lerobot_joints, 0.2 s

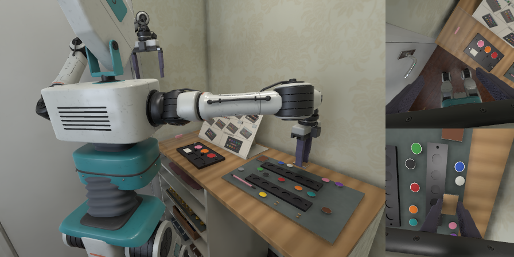R joints 64 101 -75 80 -83 80 -69, 284 -675 69, 0 -1 -100, 74 -67 1, 35. L joints 135 6 -99 57 -49 111 -125, 439 37 436, 0 0 -100, 0 -100 0, 128. Torso joints 351. Base. Camera -470 -430 480, 91 26 -33, 25 -97 -7
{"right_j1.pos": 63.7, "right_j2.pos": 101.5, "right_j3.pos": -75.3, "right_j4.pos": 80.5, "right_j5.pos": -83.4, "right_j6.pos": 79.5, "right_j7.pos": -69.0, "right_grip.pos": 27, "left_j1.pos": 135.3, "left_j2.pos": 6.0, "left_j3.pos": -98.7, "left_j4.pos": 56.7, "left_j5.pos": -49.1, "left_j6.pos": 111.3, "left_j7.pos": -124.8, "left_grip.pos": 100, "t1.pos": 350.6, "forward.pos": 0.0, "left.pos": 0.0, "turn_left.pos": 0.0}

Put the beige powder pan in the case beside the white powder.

{"right_j1.pos": 64.2, "right_j2.pos": 103.1, "right_j3.pos": -73.6, "right_j4.pos": 92.8, "right_j5.pos": -84.7, "right_j6.pos": 80.8, "right_j7.pos": -58.0, "right_grip.pos": 20, "left_j1.pos": 135.4, "left_j2.pos": 6.0, "left_j3.pos": -98.7, "left_j4.pos": 56.7, "left_j5.pos": -49.1, "left_j6.pos": 111.3, "left_j7.pos": -124.8, "left_grip.pos": 100, "t1.pos": 350.4, "forward.pos": 0.0, "left.pos": 0.0, "turn_left.pos": 0.0}
